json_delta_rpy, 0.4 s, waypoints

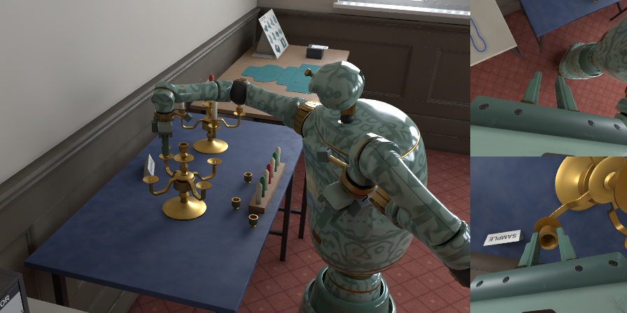R 542 -473 179, 0 0 -100, 12 99 0, 29. L 334 352 383, 14 -41 -90, -94 -34 1, 26. Base. Camera 812 1161 985, -28 -85 -45, -96 29 3

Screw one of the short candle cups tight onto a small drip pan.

{"right": {"position": {"x": -0.4, "y": -0.1, "z": -0.5}, "rotation": {"roll": 0.5, "pitch": 0.1, "yaw": 0.0}, "grip": 0.40}, "left": {"position": {"x": -0.1, "y": -0.2, "z": 0.1}}, "base": {"forward": 0.0, "left": 0.1, "turn_left": 0.0}}
